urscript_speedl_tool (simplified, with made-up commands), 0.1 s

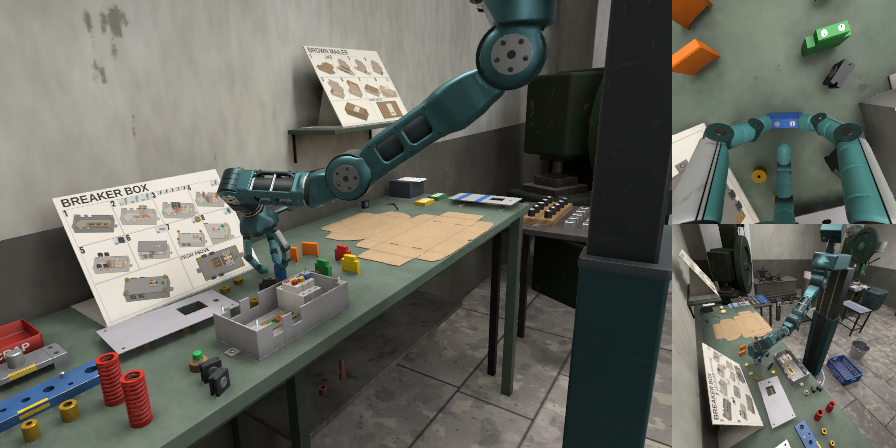R -177 382 1047, 22 97 12, -2 12 -99, 35, tips 0 -25 153, 23 14 153, -22 13 152. Base. Camera 433, -1 27 96, 100 6 0

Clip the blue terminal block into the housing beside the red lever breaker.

speedl(in_tool([0.000, 0.000, 0.000, 0.00, 0.00, 0.00]), a=5)
rq_move(209)
set_thumb([0.000, 0.018, -0.016])
set_index([-0.027, -0.014, -0.030])
set_middle([0.025, -0.012, -0.019])
set_base([0.000, 0.000, 0.00])
